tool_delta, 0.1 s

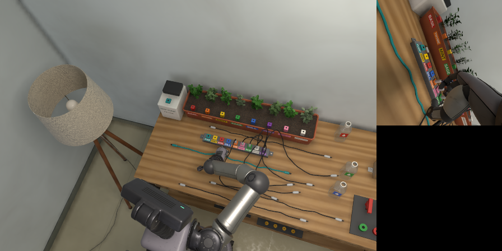R -41 1559 588, 32 95 4, 15 -9 98, 16, tips 13 20 91, 14 59 92, 5 37 62, -8 34 55. Base. Camera 2460, -13 89 45, 99 15 0

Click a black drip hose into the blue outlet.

R502473497503524505499t500500500i500500500m500500500r500500500 B500500500
